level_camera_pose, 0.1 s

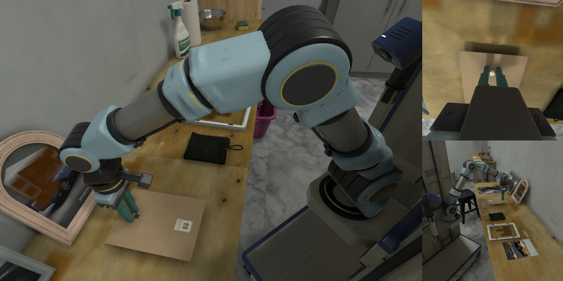R -236 516 278, 0 100 1, 22 -1 98, 15. Camera 1205, -5 70 71, 100 7 0
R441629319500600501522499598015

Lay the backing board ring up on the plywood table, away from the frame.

R441634319500600501522499598000
